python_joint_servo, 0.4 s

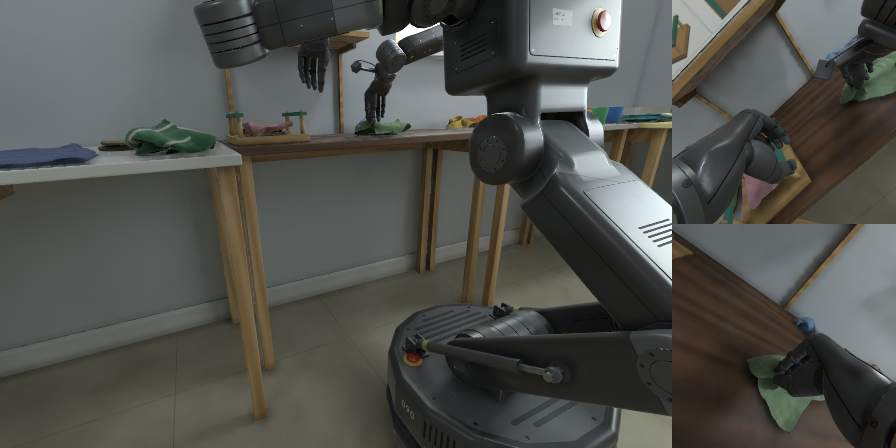R joints 110 7 -109 94 -128 81 -73, 566 30 838, 16 -4 -99, 97 -19 17, 0, tips 18 41 125, 23 53 127, 4 46 125, -13 47 122, -27 49 110. L joints 54 71 -29 135 58 -74 44, 462 261 936, 24 -5 -97, -95 20 -24, 25, tips 15 -27 125, 21 -67 125, 4 -67 125, -13 -67 122, -27 -69 109. Torso joints 184. Base. Camera -452 625 848, 87 -38 -32, -41 -91 -3
right.servo_j([1.912, 0.118, -1.906, 1.643, -2.228, 1.421, -1.279])
right.gripper.move(0.000)
right.move_thumb(0.018, 0.041, 0.125)
right.move_index(0.023, 0.053, 0.127)
right.move_middle(0.004, 0.046, 0.125)
right.move_ring(-0.013, 0.047, 0.122)
right.move_little(-0.027, 0.049, 0.110)
left.servo_j([0.948, 1.247, -0.499, 2.362, 1.016, -1.291, 0.760])
left.gripper.move(0.025)
left.move_thumb(0.015, -0.027, 0.125)
left.move_index(0.021, -0.067, 0.125)
left.move_middle(0.004, -0.067, 0.125)
left.move_ring(-0.013, -0.067, 0.122)
left.move_little(-0.027, -0.069, 0.109)
torso.move(0.184)
base.move(0.000, 0.000, 0.000)

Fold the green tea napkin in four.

right.servo_j([1.901, 0.094, -1.878, 1.546, -2.193, 1.237, -1.507])
right.move_thumb(0.017, 0.064, 0.115)
right.move_index(0.019, 0.035, 0.119)
right.move_middle(0.005, 0.042, 0.122)
left.servo_j([0.672, 1.528, -0.460, 2.438, 0.937, -0.814, 0.803])
left.move_little(-0.028, -0.069, 0.109)
